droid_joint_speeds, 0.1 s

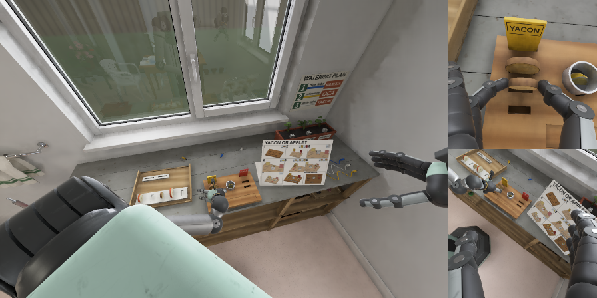R joints 66 67 -43 115 -71 23 145, 513 -186 1295, 21 72 -66, 98 -10 20, 126, tips 0 -75 145, 23 74 147, 0 74 147, -23 74 147. L joints 1 27 -52 92 68 -62 126, 462 314 831, 49 48 -72, 70 -71 0, 39, tips 0 30 145, 23 -90 139, 0 -26 146, -23 -89 140. Torso joints 909. Base. Head 31 46. Camera 122 41 1637, 59 36 -72, 52 -85 0

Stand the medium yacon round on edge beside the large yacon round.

[0.00, 0.00, 0.00, 0.00, 0.00, 0.00, 0.00, 0.00, 0.000, 0.000, 0.000, 0.000, 0.000, 0.000, 0.000, 0.000, 0.000, 0.000, 0.000, 0.000, 0.00, 0.00, 0.00, 0.00, 0.00, 0.00, 0.00, 0.81, 0.000, 0.000, 0.000, 0.000, 0.000, 0.000, 0.000, 0.000, 0.000, 0.000, 0.000, 0.000, 0.000, 0.000, 0.000, 0.00, 0.00, 0.00]
